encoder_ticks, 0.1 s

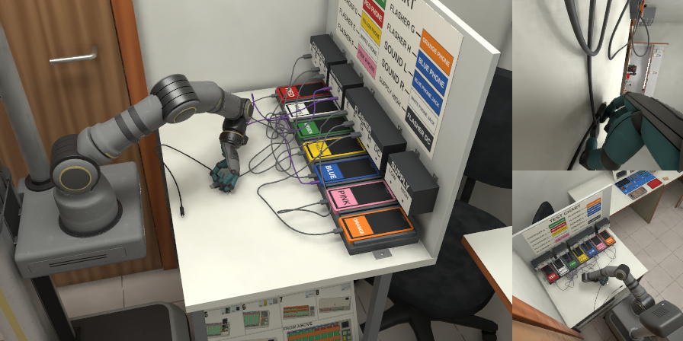R joints -2 58 37 86 131 -106 -66, 373 82 801, -69 -19 -70, 26 -97 0, 15, tips 13 20 90, 14 59 91, 5 37 63. Torso joints 485. Base. Camera 256 -980 1760, 16 74 -65, 98 -22 -1
2030,2711,2468,3026,3535,842,1292,15,13,20,90,14,59,91,5,37,63,485,0,0,2048

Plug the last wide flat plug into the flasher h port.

2029,2713,2467,3025,3534,843,1292,15,14,21,90,14,58,91,5,37,63,485,0,0,2048
